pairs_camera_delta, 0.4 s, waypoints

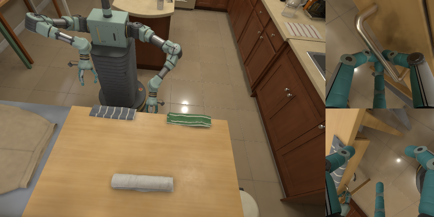R -529 -186 1206, -10 92 39, 2 -39 92, 97, tips 0 -56 147, 49 28 147, -49 28 147. L -88 58 1284, -10 96 25, -1 25 -97, 2, tips 0 13 143, 6 -5 141, -5 -4 141. Base. Camera 1848, 7 -57 -82

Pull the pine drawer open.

R: position x=+0 y=-1 z=+0 rotation rx=-0.1 ry=+0.0 rz=+0.0 grip=+1 thumb thumb_x=+0 thumb_y=+0 thumb_z=+0 index index_x=+0 index_y=+0 index_z=+0 middle middle_x=+0 middle_y=+0 middle_z=+0 | L: position x=+0 y=-1 z=-2 rotation rx=-0.1 ry=+0.0 rz=+0.0 grip=+11 thumb thumb_x=+0 thumb_y=-20 thumb_z=-11 index index_x=-20 index_y=+13 index_z=-16 middle middle_x=+22 middle_y=+14 middle_z=-17 | base forward=+0 left=+0 turn_left=+0.0
